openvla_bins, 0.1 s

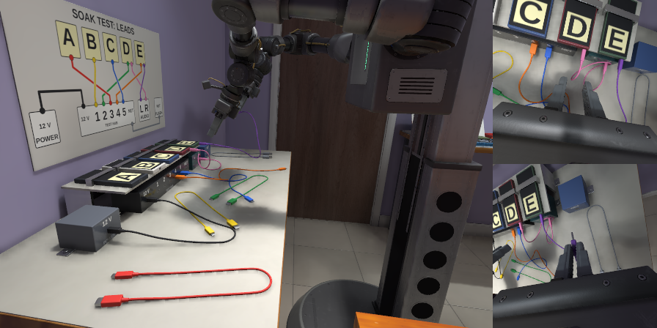R -34 -228 1162, -46 89 7, 15 0 99, 8. L -113 -108 935, -47 80 39, 17 -35 92, 28. Base. Camera 321, 2 -96 -29

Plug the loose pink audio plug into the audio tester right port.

132 122 135 126 128 128 0 124 135 144 125 128 130 64 128 128 128
